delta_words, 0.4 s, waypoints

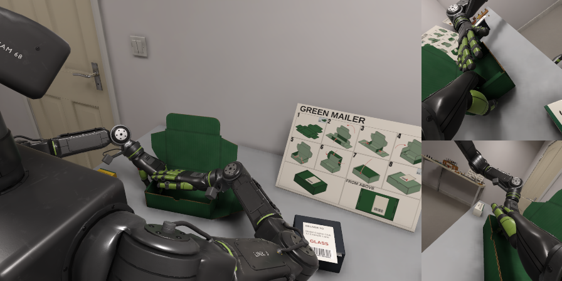R -116 616 697, -49 87 1, -77 -43 47, 30, tips 56 104 74, 27 144 97, 4 153 102, -18 145 97, -40 123 85. L -197 651 789, 6 100 -2, -94 6 33, 6, tips 16 -39 123, 21 -59 125, 4 -60 124, -12 -60 121, -28 -58 109. Base. Camera 1488, -1 50 87, 100 1 0

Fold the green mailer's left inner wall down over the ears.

R right 7 up 2 near 19 tipnear 1 ccw 2 tipright 2 open 1t501500500i500500500m500500500r500500500l500500500 L left 2 down 1 tipleft 2 close 6t500493498i500505498m500500499r500500500l500500500 B500500500
